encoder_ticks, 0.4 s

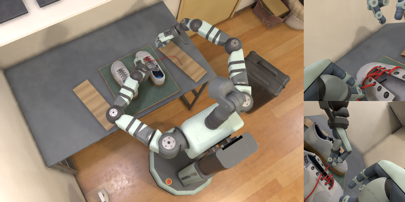R joints 102 33 74 66 33 -44 -104, 611 -93 930, 4 30 -95, 26 92 30, 9, tips 13 24 105, 13 53 105, 5 37 63, -8 34 56. L joints 83 33 97 98 49 34 -41, 591 31 863, 14 -34 -93, -98 8 -18, 0, tips 12 -35 106, 14 -43 105, 5 -37 56, -8 -35 50. Torso joints 640. Base. Camera -35 455 2260, 26 -23 -94, -52 -85 6
3213,2423,2895,2796,2425,1553,863,9,13,24,105,13,53,105,5,37,63,-8,34,56,2996,2420,3153,3168,2608,2439,1585,0,12,-35,106,14,-43,105,5,-37,56,-8,-35,50,640,0,0,2048

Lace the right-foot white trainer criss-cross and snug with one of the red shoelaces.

3213,2423,2895,2797,2425,1553,863,9,13,24,104,13,54,105,5,37,63,-8,34,56,2996,2420,3153,3168,2608,2439,1585,7,13,-26,104,13,-53,105,5,-37,61,-8,-34,54,640,0,0,2048
